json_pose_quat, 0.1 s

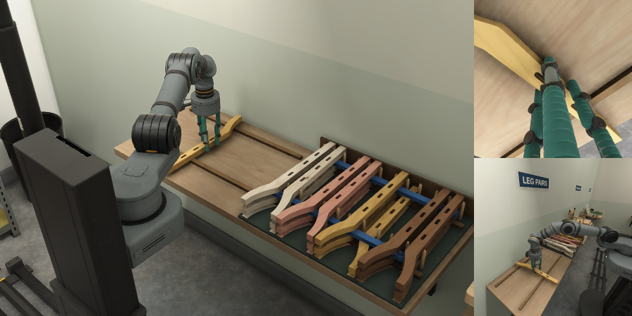R 621 333 30, -1 0 -100, 0 -100 0, 44. Base. Camera -531 -949 1159, 58 58 -57, 68 -73 -5
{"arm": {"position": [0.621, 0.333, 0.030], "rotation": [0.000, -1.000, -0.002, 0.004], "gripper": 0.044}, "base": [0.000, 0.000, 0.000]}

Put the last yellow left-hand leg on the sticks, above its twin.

{"arm": {"position": [0.620, 0.332, 0.053], "rotation": [0.000, -1.000, 0.003, 0.004], "gripper": 0.032}}
